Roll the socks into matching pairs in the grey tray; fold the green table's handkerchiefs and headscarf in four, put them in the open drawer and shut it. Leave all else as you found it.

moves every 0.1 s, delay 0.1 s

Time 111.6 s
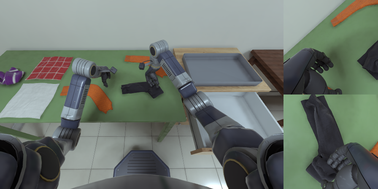C555 R520635359535585460444553564037t515521624i521573625m504573625r487573621l472575609e560603306 L448628361500600500501500400053t515487625i521419626m504419625r487419622l473417609e423621276 E500556

R505494493510498510500e517516483
R506495492510498509500
R506496491509498508500
R505497492508498507500
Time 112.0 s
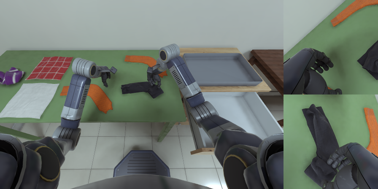C555 R521632357522594476435533569037t515521624i521573625m504573625r487573621l472575609e567611298 L448628361500600500501500400053t515487625i521419626m504419625r487419622l473417609e423621276 E500556

R505498493506498506500
R503499495503499503500
hold
hold
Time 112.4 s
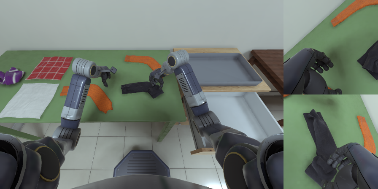C555 R523632355514598485431521569037t515521624i521573625m504573625r487573621l472575609e570616291 L448628361500600500501500400053t515487625i521419626m504419625r487419622l473417609e422621276 E500556

R500501501503502502500t500495500i500505500m500505500r500505500l500505500
R501503501506503505500t500487500i500513500m500514500r500513500l500514500
R501504500508504506500t500479500i500521500m500518501r500520500l500519498
R501504501509504507500t500481500i500518500m500519500r500518500l500515496
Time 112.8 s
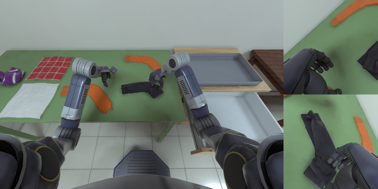C555 R523632356511599489432515572047t515516624i521578625m504578625r487578621l472582610e570618288 L448628361500600500501500400053t515487625i521419626m504419625r487419622l473417609e423621276 E500556

R501506501509505508500i500511500r500512500l500508497
R501507501510505509500l500504498
R500508500511506509500
R501508499511506508500
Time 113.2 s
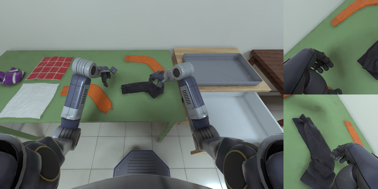C555 R522635357498600503437496578084t515497624i521597625m504596625r487597622l472597606e569625277 L448628361500600500501500400053t515487625i521419626m504419625r487419622l473417609e423621276 E500556

R501508498507503505500l500499500
R500509498503501502500l501499501
R500509500
R500510500
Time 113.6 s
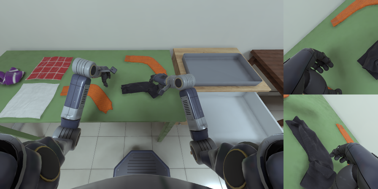C555 R522639358490598514442483580085t515497624i521597625m504597625r487597622l472597606e566629267 L448628361500600500501500400053t515487625i521419626m504419625r487419622l473417609e423621277 E500556

R500510499l500501500
R500509498
R500508498
R500509499
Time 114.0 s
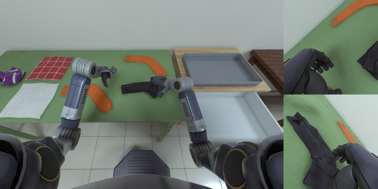C555 R522643358490598514442483580085t515497624i521597625m504597625r487597622l473596606e565630264 L448628361500600500501500400053t515487625i521419626m504419625r487419622l473417609e423621276 E500556

R501508500
R501506499
R500503499
hold
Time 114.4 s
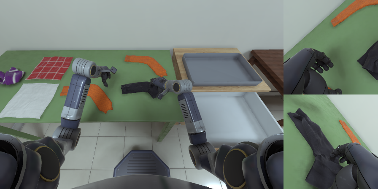C555 R522647358490598514442483580085t515497624i521597625m504597625r487597622l473596606e565631263 L448628361500600500501500400053t515487625i521419626m504419625r487419622l473417609e423621276 E500556

hold
hold
Rt500506500i500495500m500495500r500495500l499495502
R500500500
R499500500t500506500m500495500r500495500l500495502
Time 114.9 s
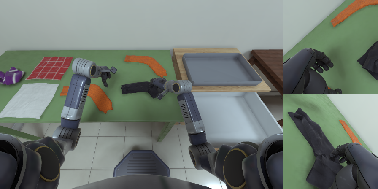C555 R522647358490598514442483580079t515500624i521594626m504594625r487595622l473593608e565631263 L448628361500600500501500400053t515487625i521419626m504419625r487419622l473417609e423621276 E500556

R499500500t500506500i500495500m500495500r500495500l500495501
R499500500t500506500m500495500r500495500
R500500500t500505500i500495500m500495500r500495500l500497500
R500500500t500505500i500495500m500495500r500495500l500497499
